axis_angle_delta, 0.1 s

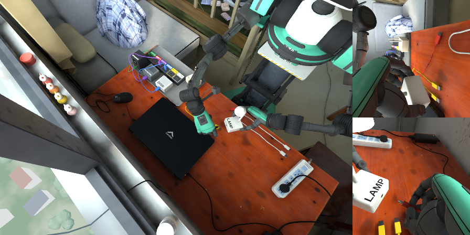R 601 -15 105, -35 23 -91, 52 85 2, 0, tips 18 37 106, 19 55 108, 7 46 62, -10 43 56, -22 42 51. L 501 49 117, 57 -36 -74, 55 84 1, 55, tips 17 -13 124, 22 -83 125, 4 -83 125, -13 -79 122, -27 -78 109. Base. Camera 910 81 878, -27 -31 -91, -71 71 -3

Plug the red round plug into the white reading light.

right position: 0.0 -0.1 0.0; rotation: -0.39 -0.77 -0.51 0.7; thumb: 0.2 1.7 -1.1; index: 0.5 -2.0 -1.5; middle: 0.0 0.0 -0.2; ring: 0.0 0.1 -0.2; little: 0.1 0.0 0.0
left position: 0.0 0.0 0.1; rotation: -0.60 -0.80 0.00 0.1; gripper: 4.1; thumb: 0.3 -5.7 -2.5; index: -0.1 3.4 -0.9; middle: 0.0 2.0 -0.6; ring: 0.1 0.8 -0.1; little: 0.0 0.0 0.0
base: 0.0 0.0 0.0
